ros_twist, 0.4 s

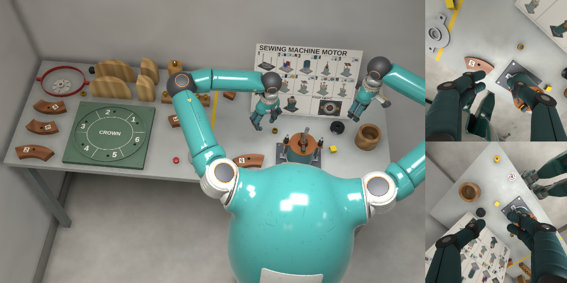R 407 -222 306, 0 1 -100, -79 61 0, 37, tips 0 -27 145, 12 26 146, -12 27 146. L 397 99 205, -1 0 -100, 53 -85 0, 37, tips 0 28 146, 12 -26 147, -12 -26 147. Base. Camera -605 172 1668, 52 7 -85, 11 -99 -1

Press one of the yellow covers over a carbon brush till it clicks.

right_twist: {linear: {x: 0.000, y: 0.000, z: 0.000}, angular: {x: 0.00, y: 0.00, z: 0.00}}
right_gripper: {position: 0.036}
right_thumb: {thumb_x: 0.000, thumb_y: 0.000, thumb_z: 0.000}
right_index: {index_x: 0.000, index_y: 0.000, index_z: 0.000}
right_middle: {middle_x: 0.000, middle_y: 0.000, middle_z: 0.000}
left_twist: {linear: {x: 0.053, y: 0.173, z: -0.077}, angular: {x: -0.01, y: 0.00, z: -1.20}}
left_gripper: {position: 0.037}
left_thumb: {thumb_x: 0.000, thumb_y: 0.000, thumb_z: 0.000}
left_index: {index_x: 0.000, index_y: 0.000, index_z: 0.000}
left_middle: {middle_x: 0.000, middle_y: 0.000, middle_z: 0.000}
cmd_vel: {linear: {x: 0.000, y: 0.000}, angular: {z: 0.000}}
